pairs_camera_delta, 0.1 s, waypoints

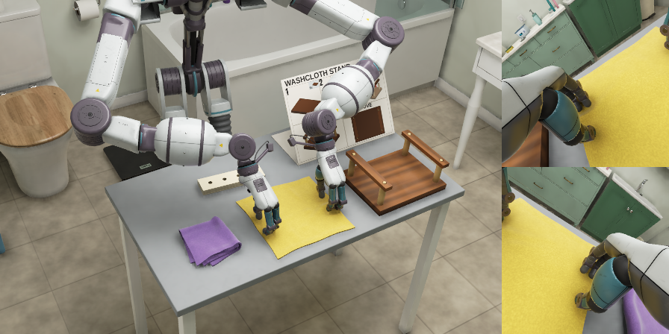R 42 168 1985, -2 76 65, 47 58 -67, 42, tips 21 27 153, 33 90 154, 9 89 154. L 247 105 2068, -2 77 64, -48 -57 67, 40, tips 21 -27 153, 34 -88 155, 9 -88 154. Base. Camera 2221, 2 -77 -64

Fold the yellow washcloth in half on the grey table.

R: position x=+0 y=+4 z=+2 rotation rx=+0.0 ry=+0.6 rz=+0.1 grip=-10 thumb thumb_x=+0 thumb_y=+6 thumb_z=+0 index index_x=+0 index_y=-5 index_z=+0 middle middle_x=+0 middle_y=-6 middle_z=+0 | L: position x=+0 y=+3 z=+3 rotation rx=+0.6 ry=-0.1 rz=+0.2 grip=-12 thumb thumb_x=+0 thumb_y=-6 thumb_z=+0 index index_x=+0 index_y=+9 index_z=+0 middle middle_x=+0 middle_y=+7 middle_z=+0 | base forward=+0 left=+0 turn_left=+0.0
